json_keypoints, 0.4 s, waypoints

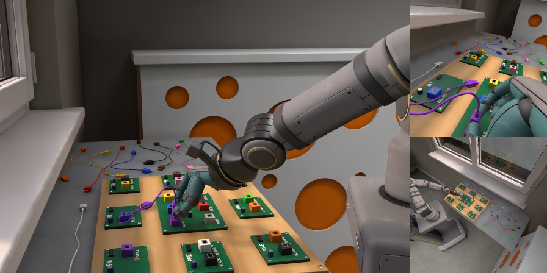R 465 87 845, 56 19 -81, 37 -93 4, 3, tips 14 28 90, 15 49 91, 5 37 53. Base. Camera 261 772 1133, 21 -95 -22, -98 -21 -1
{"arm": {"points": [398.6, 64.0, 942.4, 461.2, 97.5, 845.0, 469.7, 75.9, 845.8], "thumb": [14.4, 27.6, 90.1], "index": [15.2, 49.2, 91.3], "middle": [5.3, 37.4, 53.5]}, "base": [0.0, 0.0, 0.000]}

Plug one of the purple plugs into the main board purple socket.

{"arm": {"points": [399.2, 64.2, 941.4, 462.4, 96.1, 844.0, 469.8, 77.5, 844.8], "thumb": [14.7, 30.6, 89.0], "index": [16.1, 45.9, 90.4], "middle": [5.3, 37.4, 53.6]}}
